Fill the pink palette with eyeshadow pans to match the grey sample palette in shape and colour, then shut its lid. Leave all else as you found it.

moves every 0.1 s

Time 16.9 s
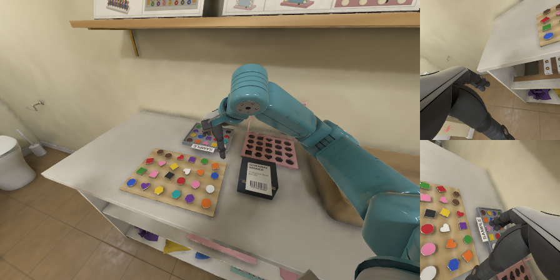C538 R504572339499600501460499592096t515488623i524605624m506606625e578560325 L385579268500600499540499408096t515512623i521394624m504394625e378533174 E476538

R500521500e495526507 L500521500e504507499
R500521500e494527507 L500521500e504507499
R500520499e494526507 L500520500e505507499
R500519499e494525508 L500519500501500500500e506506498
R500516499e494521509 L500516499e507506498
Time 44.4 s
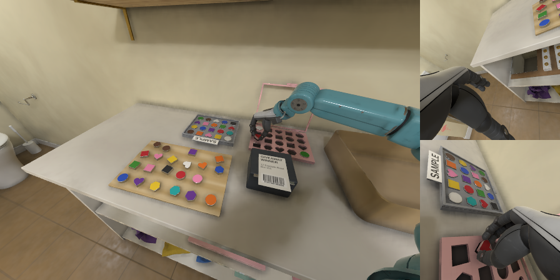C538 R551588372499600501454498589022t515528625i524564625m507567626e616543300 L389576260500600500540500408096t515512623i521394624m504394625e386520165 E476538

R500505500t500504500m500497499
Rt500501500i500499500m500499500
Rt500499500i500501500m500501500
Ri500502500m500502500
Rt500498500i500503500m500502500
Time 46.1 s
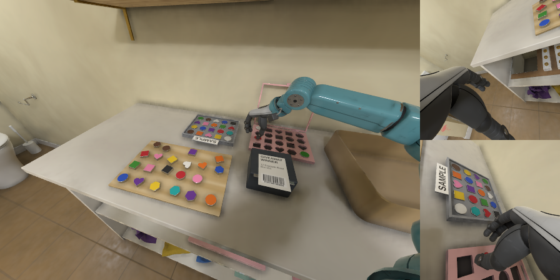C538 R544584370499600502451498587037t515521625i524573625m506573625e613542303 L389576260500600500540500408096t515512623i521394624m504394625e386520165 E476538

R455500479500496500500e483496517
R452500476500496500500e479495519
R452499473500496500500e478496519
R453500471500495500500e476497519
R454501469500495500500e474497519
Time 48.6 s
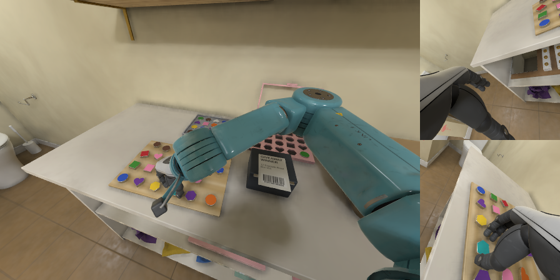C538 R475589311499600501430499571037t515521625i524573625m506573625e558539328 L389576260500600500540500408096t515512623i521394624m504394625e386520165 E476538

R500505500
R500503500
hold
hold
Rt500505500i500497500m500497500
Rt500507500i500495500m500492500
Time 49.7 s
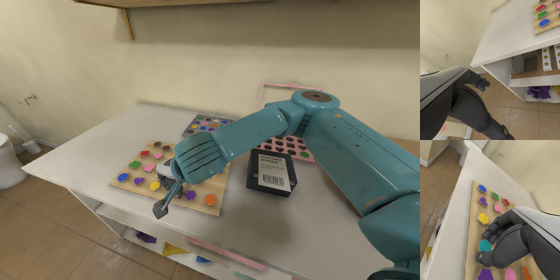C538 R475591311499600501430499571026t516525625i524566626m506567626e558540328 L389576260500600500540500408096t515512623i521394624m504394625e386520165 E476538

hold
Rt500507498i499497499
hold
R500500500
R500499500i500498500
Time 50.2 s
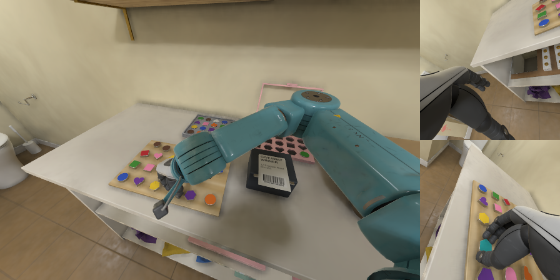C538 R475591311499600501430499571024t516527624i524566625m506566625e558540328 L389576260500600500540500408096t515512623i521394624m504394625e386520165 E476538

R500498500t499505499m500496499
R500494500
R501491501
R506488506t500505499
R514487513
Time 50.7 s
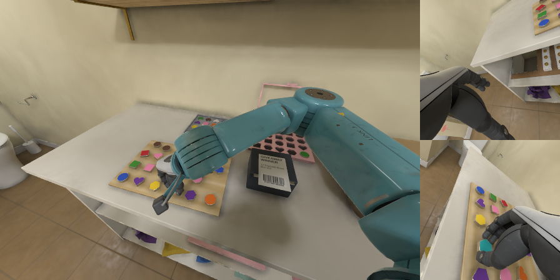C538 R476587312499600501430498571025t516526624i524566625m506566626e560539328 L389576260500600500540500408096t515512623i521394624m504394625e386520165 E476538

R523489522
R529492529500501500500e543496494
R534495534e547498490
R536498537500501500500e548502487
R537500539500502500500t500506499e545505485
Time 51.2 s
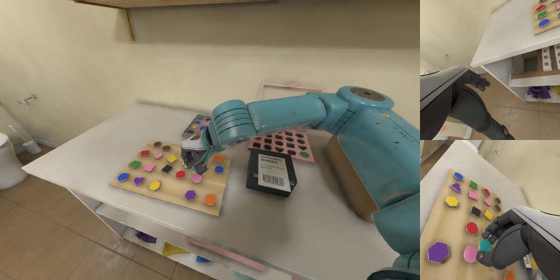C538 R492584327499600501431498572025t516526624i524566625m506566626e582538323 L389576260500600500540500408096t515512623i521394624m504394625e386520165 E476538

R536500540t500507499m500495499e540504484
R536500539e535505483
R536500540501501500500e530505483
R537500539501502500500e527502483
R537500539
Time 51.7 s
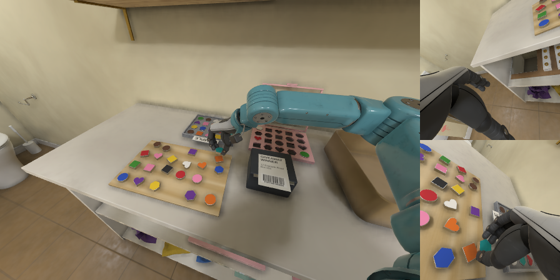C538 R511584348499600502432498574024t516527625i524566625m506566626e600540314 L389576260500600500540500408096t515512623i521394624m504394625e386520165 E476538

R537500538500501500500
R538500537500501500500
R539500536
R540500535500501499500
R541500534501502500500
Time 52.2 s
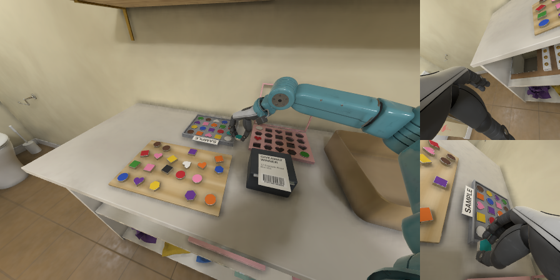C538 R532584367499600501434498575024t516527625i524566625m506566626e608542308 L389576260500600500540500408096t515512623i521394624m504394625e386520165 E476538

R542500532
R542502528500501500500
R539503523500501499500
R531506517e504499496
R523509511e503499497
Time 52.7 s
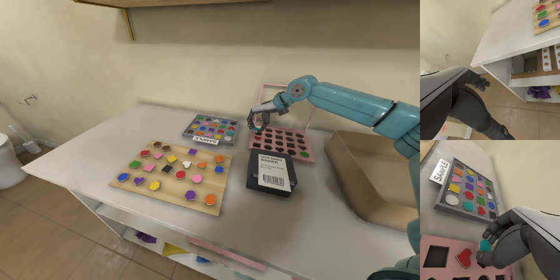C538 R552585381499600502435498576024t516527625i524566625m506566626e611542305 L389576260500600500540500408096t515512623i521394624m504394625e386520165 E476538

R512507505500501500500
R504503501t500505499
hold
hold
hold
R499503500500494500500
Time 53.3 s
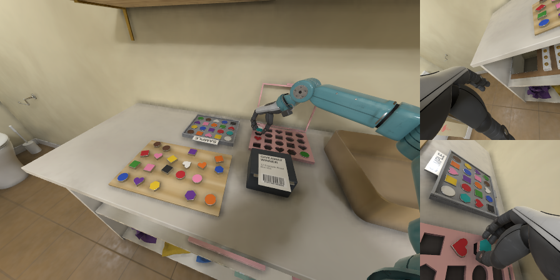C538 R556587382499600502436498577024t516526625i524566625m506566626e612542304 L389576260500600500540500408096t515512623i521394624m504394625e386520165 E476538

R499505500500488500500
R499506500500491500500
R500505500t500504500i500499500m500497499
Rt500501500m500499500
R501501500500500500500t500499500i500501500m500501500
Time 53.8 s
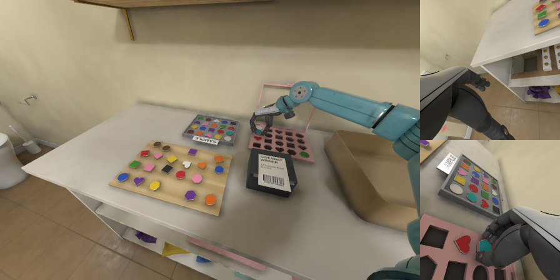C538 R555589382499600501428498569025t516525625i524566626m506566626e611543305 L389576260500600500540500408096t515512623i521394624m504394625e386520165 E476538

Ri500502500m500502500
Rt500498500i500503500m500502500
Rt500498500i500503500m500503500
Rt500495500i500505500m500506500
hold
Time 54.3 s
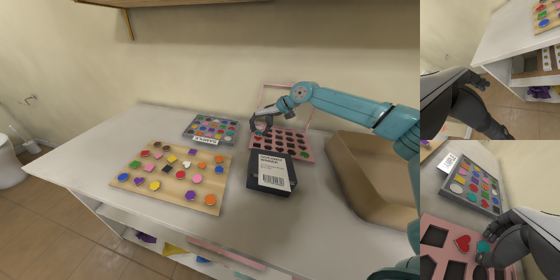C538 R555589382499600501428498569032t516523625i524570626m506570626e611543305 L389576260500600500540500408096t515512623i521394624m504394625e386520165 E476538

Rm500503499
Rt500499499
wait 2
R500499500t499500500
R500495500
R498491500
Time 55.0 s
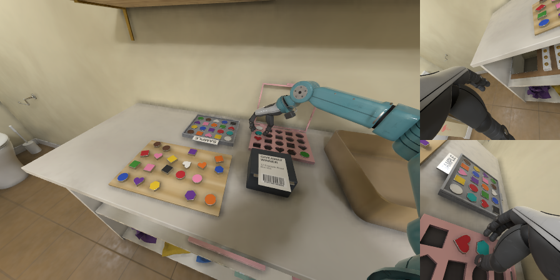C538 R555588382499600501428498569038t515520624i524573626m506573625e611543305 L389576260500600500540500408096t515512623i521394624m504394625e386520165 E476538

R491488497
R483488492
R472492486
R462496482
R455499480500501500500
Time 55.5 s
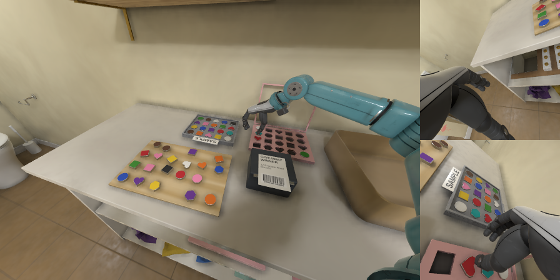C538 R544584377499600501428498569038t515520624i524573626m506573625e610542307 L389576260500600500540500408096t515512623i521394624m504394625e386520165 E476538

R453500478e489495510
R452500477
R451500477
R451500477
R452500477
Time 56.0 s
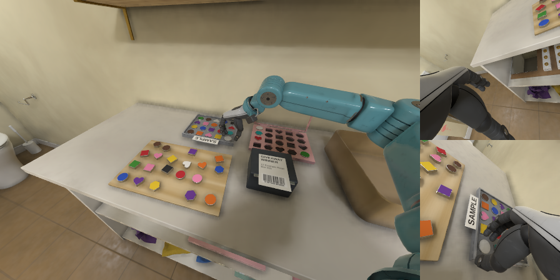C538 R519583365499600502428498570038t515520624i524573626m506573625e601540314 L389575260500600500540500408096t515512623i521394624m504394625e386520165 E476538

R452500477500501501500
R451501478e468495517
R451501478e463495517
R451500477e460496516
R452500477500501500500e459496514
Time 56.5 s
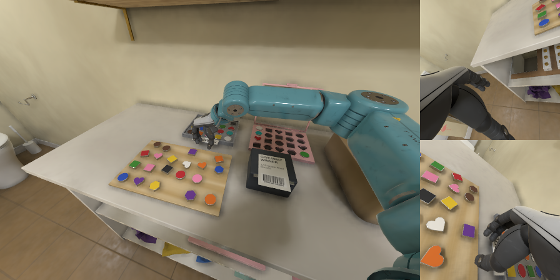C538 R493584353499600502429498570038t515520624i524573626m506573625e583539323 L389576260500600500540500408096t515512623i521394624m504394625e386520166 E476538

R453500478e458495511
R455501479
R458503480
R467506484
R477508489
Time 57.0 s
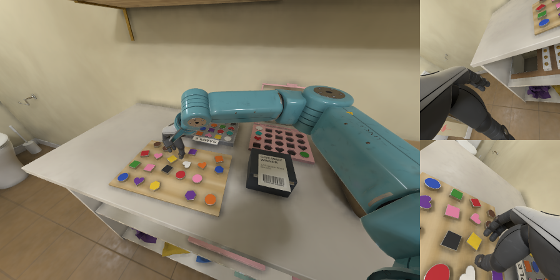C538 R470585343499600502430498571038t515520624i524573626m506573625e562538327 L389576260500600500540500408096t515512623i521394624m504394625e386520166 E476538

R489506495
hold
R500500500
hold
hold
R498504501500501500500
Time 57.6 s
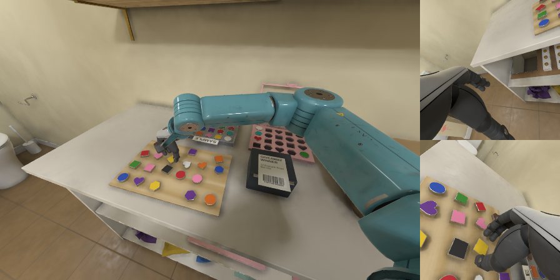C538 R467587342499600502430498571038t515520624i524573626m506573625e559539328 L389576260500600500540500408096t515512623i521394624m504394625e386520166 E476538

R497508502
R498510502
R500508502
R500506501
hold
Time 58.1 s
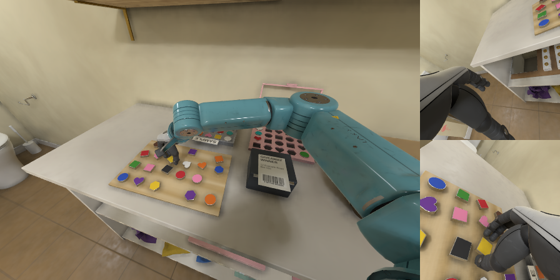C538 R466591343499600502430498572038t515520624i524573626m506573625e558541328 L389576260500600500540500408096t515512623i521394624m504394625e386520166 E476538

R500501500
Rt500503500i500496500m500497500
Rt500508500i500494500m500492500
Rt500511500i500494500m500490500
Rt500504500i500494500m500495500
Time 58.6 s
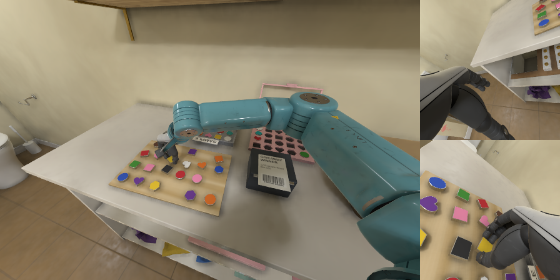C538 R466591342499600502430498572026t515526625i524567626m507567626e558541328 L389576260500600500540500408096t515512623i521394624m504394625e386520166 E476538

Rt501500500i500498500m500499500
Rt501504499i499497499m500498499
Rt501506499i499498499
Rt500508499i499497499m500497499
R500500500
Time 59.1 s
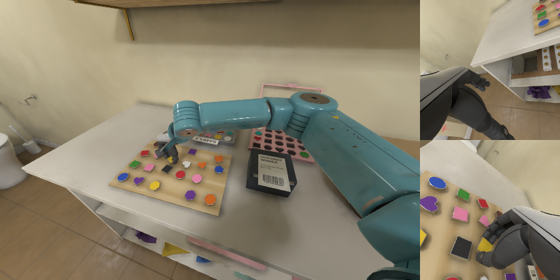C538 R466591342499600502430498572025t515526625i524566625m507566626e558541328 L389576260500600500540500408096t515512623i521394624m504394625e386520166 E476538

R500499500t500506499
R500498500
R500495500
R501491501
R508488504500498500500e510492500
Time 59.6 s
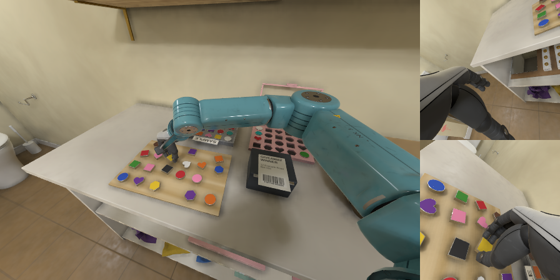C538 R467588343499600502430498572025t515526625i524566625m507566626e558540328 L389576260500600500540500408096t515512623i521394624m504394625e386520166 E476538

R518487508499496500500e520491499
R530488513499495500500e532494497
R539491518500495500500e540499495
R546496521500494500500e545502492
R549499523500494500500e545504489
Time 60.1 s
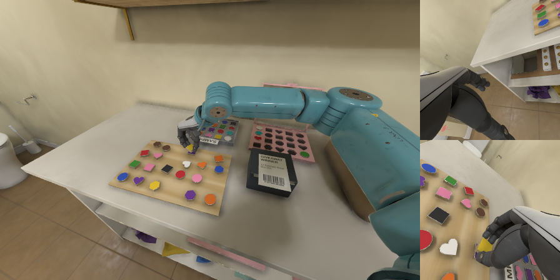C538 R486583351499600501423498564025t515526625i524566625m507566626e575538325 L389576260500600500540500408096t515512623i521394624m504394625e386520165 E476538

R551499523500494500500e544503486
R551500523500494500500e541503484
R550501524500494500500
R550501523500494500500
R551500523500495499500
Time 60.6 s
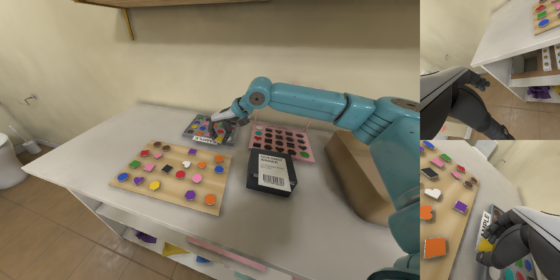C538 R513584363498600501417498556025t515526625i524566625m507566626e596541317 L389576260500600500540500408096t515512623i521394624m504394625e386520165 E476538

R551500523500495499500
R551500523500494499500
R551501523500494499500
R550500524500494500500e511500491
R550500523500494500500e508499493
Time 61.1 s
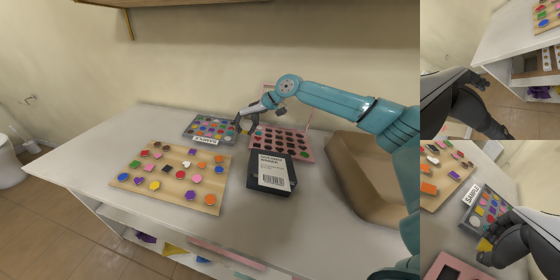C538 R537584374498600501412498548025t515526625i524566625m507566626e606543310 L389576260500600500540500408096t515512623i521394624m504394625e386520165 E476538

R550500523500494500500e504500496
R550501523500494499500
R547502522500494499500
R543503520501494499500
R534507516501495499500
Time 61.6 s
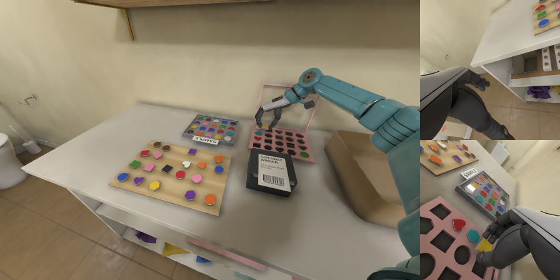C538 R565585386498600501407498537025t515526625i524566625m507566626e605543311 L389576260500600500540500408096t515512623i521394624m504394625e386520165 E476538

R524510511500496499500
R513507506500497499500
hold
hold
hold
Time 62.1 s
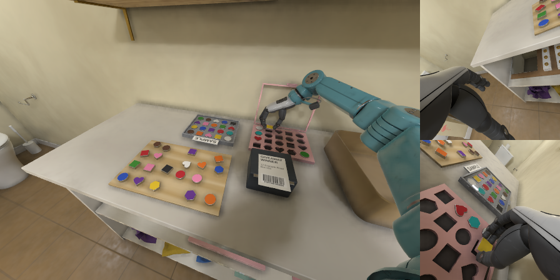C538 R569587389499600501406498534025t515526625i524566625m507566626e601544313 L389576260500600500540500408096t515512623i521394624m504394625e386520165 E476538

R500502499500499500500
R500504499500498500500
R500505499
R500505500t500505499i500498500
Rt500502500i500499500m500499500
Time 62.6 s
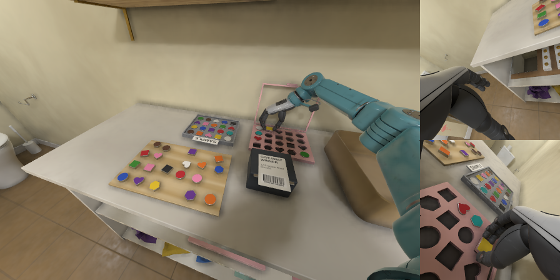C538 R569589388499600501405499532025t515526625i524567626m507566626e601545313 L389576260500600500540500408096t515512623i521394624m504394625e386520165 E476538

Rt500499500i500501500m500501500
Rt500499500i500501500m500501500
Rt500498500i500502500m500502500
Rt500498500i500503500m500503500
Rt500495500i500506500m500506500
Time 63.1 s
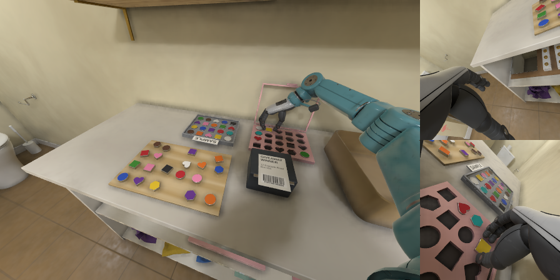C538 R569589388499600501405498532031t515523625i524569626m507569626e601545313 L389576260500600500540500408096t515512623i521394624m504394625e386520165 E476538

Rt500496500i500504500
hold
Rt500500499
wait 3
R500496500
R499491499
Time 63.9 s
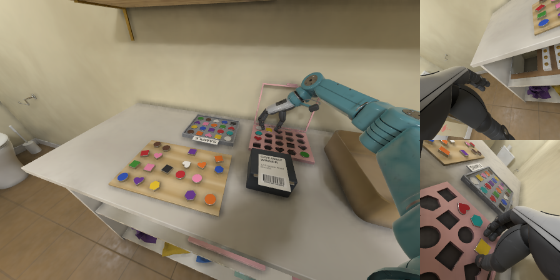C538 R569589388499600501405499532037t515521624i524573626m507573626e601545313 L389576260500600500540500408096t515512623i521394624m504394625e386520165 E476538

R492488495
R483488491500501500500
R473492485500502500500
R465496480500502500500e513496489
R458499476500502501500
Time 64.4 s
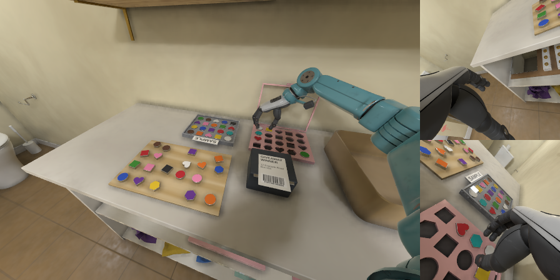C538 R559584382499600501406499534037t515521624i524573626m507574626e606543310 L389576260500600500540500408096t515512623i521394624m504394625e386520165 E476538

R454500475500502501500
R453501474500502501500
R453500474500502500500
R454500474499502500500
R453500474499502501500e491496507
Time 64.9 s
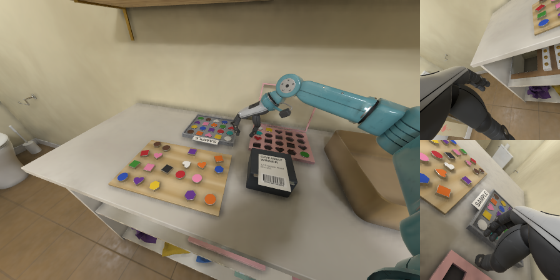C538 R534584369499600501408499538037t515521624i524573626m507574626e606543310 L389576260500600500540500408096t515512623i521394624m504394625e386520165 E476538

R453500474500502501500e490495508
R454499474500502501500
R454500474500503500500
R453500474500503500500
R453500474
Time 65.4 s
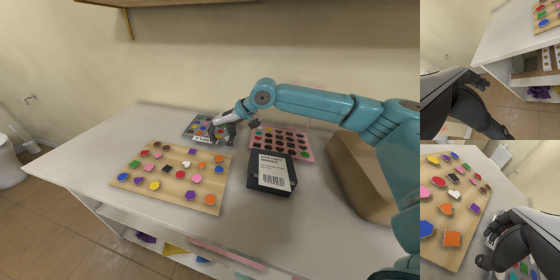C538 R512584356499600501409498542037t515521624i524573626m507574626e597541316 L389575260500600500540500408096t515512623i521394624m504394625e386520165 E476538

R454500474499502501500e472495515
R454500474499502501500e468493515
R454500474500502500500
R453500474500502500500
R454500475500503500500
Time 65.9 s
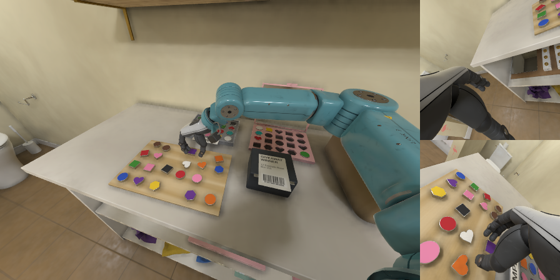C538 R484584341499600501411499545037t515521624i524573626m507574626e579538324 L389576260500600500540500408096t515512623i521394624m504394625e386520165 E476538

R457501476
R460503478500502501500e461497506
R468506482500502501500
R478507487
R489506494500501500500
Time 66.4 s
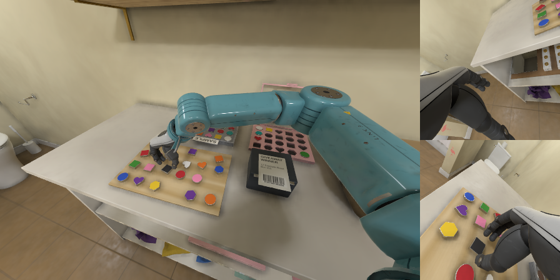C538 R466586331499600501413498549037t515521624i524573626m507574626e561538327 L389576260500600500540500408096t515512623i521394624m504394625e386520165 E476538

hold
hold
hold
R500504499
R500508500
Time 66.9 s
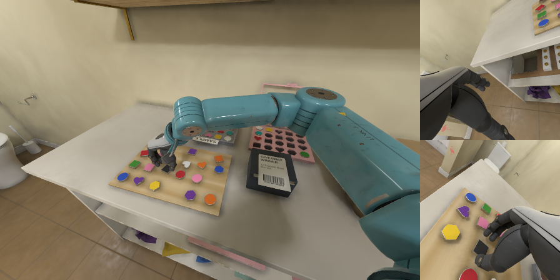C538 R465587331499600501413498549037t515521624i524573626m507574626e560539328 L389576260500600500540500408096t515512623i521394624m504394625e386520165 E476538

R500510500
R500508500
R500505500
R500503500
hold
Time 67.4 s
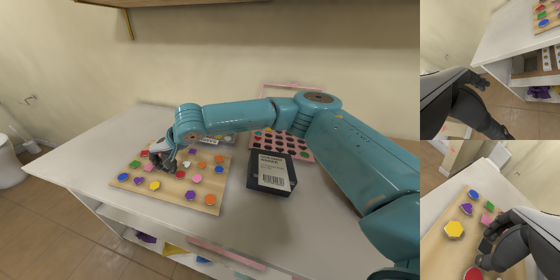C538 R465591331499600501413498549037t515521624i524573626m507574626e560541328 L389576260500600500540500408096t515512623i521394624m504394625e386520165 E476538

hold
Rt500502500i500496499m500496499
Rt500508500i500493499m500494499
Rt500510501i500494500m500494500
Rt500504500i500496500m500495500
Rt500498500i500501500m500495500
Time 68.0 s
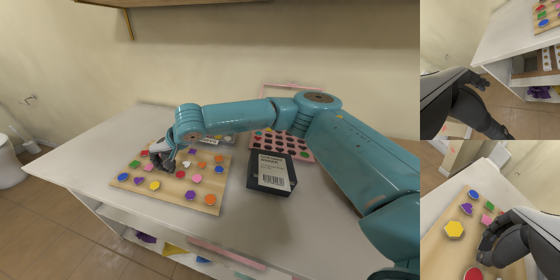C538 R465591331499600501413498549026t515526625i524567626m507568626e560541328 L389576260500600500540500408096t515512623i521394624m504394625e386520165 E476538

Rt501503499i500498499m500498499
Rt501507498
Rt501508498
Ri499498500
R500499500t500505499i499497500
